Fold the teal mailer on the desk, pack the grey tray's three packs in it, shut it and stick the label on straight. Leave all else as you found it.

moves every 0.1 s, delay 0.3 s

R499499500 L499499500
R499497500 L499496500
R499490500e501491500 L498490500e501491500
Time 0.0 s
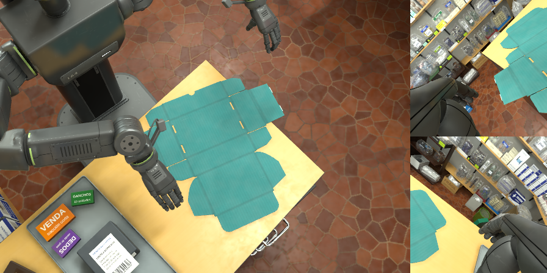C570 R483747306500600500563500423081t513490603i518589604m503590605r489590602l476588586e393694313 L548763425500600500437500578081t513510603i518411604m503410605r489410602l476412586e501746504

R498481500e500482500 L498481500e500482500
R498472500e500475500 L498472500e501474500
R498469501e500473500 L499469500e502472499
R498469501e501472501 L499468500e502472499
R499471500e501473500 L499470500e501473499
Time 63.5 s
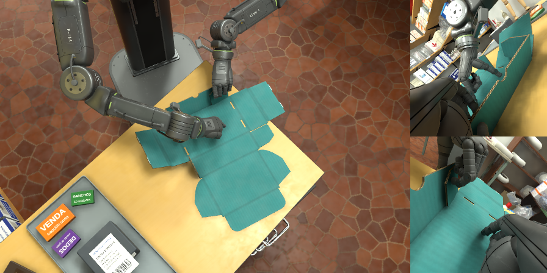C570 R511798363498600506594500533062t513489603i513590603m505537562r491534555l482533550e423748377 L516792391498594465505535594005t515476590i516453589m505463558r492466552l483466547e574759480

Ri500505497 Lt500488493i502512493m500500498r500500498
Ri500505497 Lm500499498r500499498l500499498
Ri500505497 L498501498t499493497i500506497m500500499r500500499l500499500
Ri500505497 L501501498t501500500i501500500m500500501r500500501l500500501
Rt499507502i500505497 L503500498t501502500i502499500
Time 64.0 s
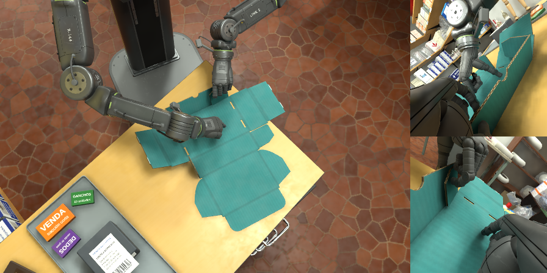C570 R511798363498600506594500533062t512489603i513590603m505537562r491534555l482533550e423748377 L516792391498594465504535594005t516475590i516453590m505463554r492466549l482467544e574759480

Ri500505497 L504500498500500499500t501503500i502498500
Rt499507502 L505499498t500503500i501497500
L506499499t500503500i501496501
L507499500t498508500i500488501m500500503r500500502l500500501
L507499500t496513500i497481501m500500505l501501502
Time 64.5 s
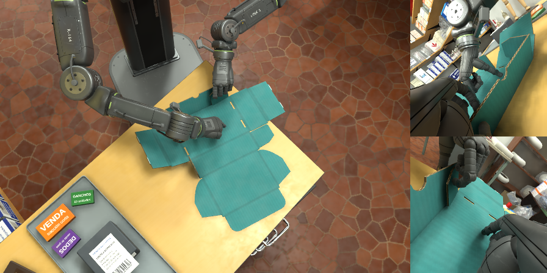C570 R511798363497600506594501533062t513490603i513591603m505537562r491534555l482533550e423747377 L517792391498594465505535594007t517477591i518452589m505463555r492466550l482466545e574758480

L508499501t495514500i494479500m500500505l501502503
Ri500504498 L508499501t498506499m500500504r500500502e506491504
L510497502t499500499i497498500m500500503l500500501
L511493502i500504501r500500502l500500501
L514485502500501500500t500498500
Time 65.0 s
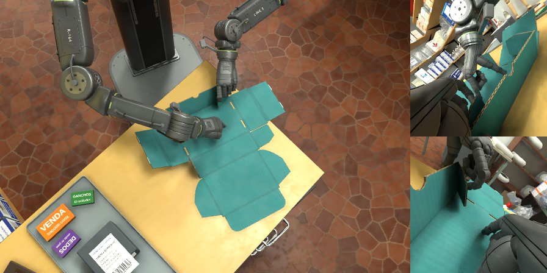C570 R511798363497600506594501533061t513490603i513591603m505537562r491534555l482533550e423747377 L520791391498594465505535593033t513491591i514430591m505463560r492466552l483468547e575757481

L517476502500503500500t500498500i500503500r500500502l500499502
Rt498506502 L524475498503508499500t501492499i501508498m500500499r499500500l500499500
L532481492506514499500t501486497i502514496m500500497r500500498l500499499
Ri500503498 L538488485508518498500t500501500i500499501m500500501r500500501l500500501
Ri500503498 L541492482508520498500i499494502m500500501
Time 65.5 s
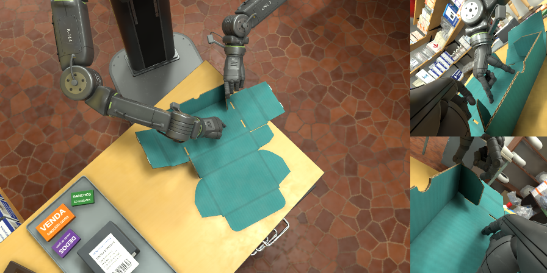C570 R511798363497600506594501533061t513490603i513591603m505537562r491534555l482533550e423747377 L525786391498594465506535593030t513489591i513431591m505463562r492466554l482468549e579751484

Rt498505502 L541494479508520498500m500500502r500500502
L541496477508520498500
Ri500504498 L538500472508520498500
L534505465506521498500t500501500
L528511458504522499500
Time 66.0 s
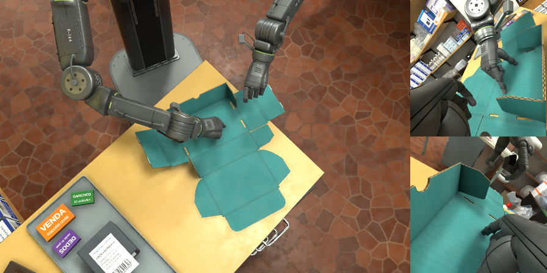C570 R511798363497600506594500533062t513490603i513591603m505537562r491534555l482533550e423747377 L540782386494597476530524592027t513487591i513433592m505463562r492466555l482467550e585735483

L524517451503523499500
L519525454502521499500
L513536464501516499500
L507535478500510499500
L502525490
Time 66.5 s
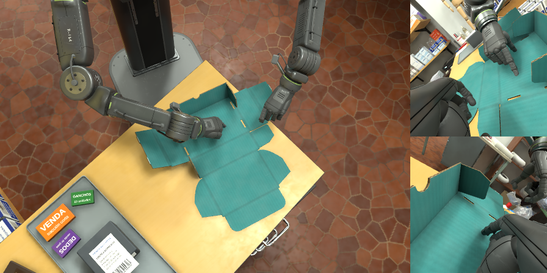C570 R511798363498600506594500533062t513489603i513591603m505537562r491534555l482533550e423747377 L556785368491599488561515578029t513489591i513432592m505463562r492466555l482467550e581734466

hold
hold
hold
hold
L499508499t500498500i500502500
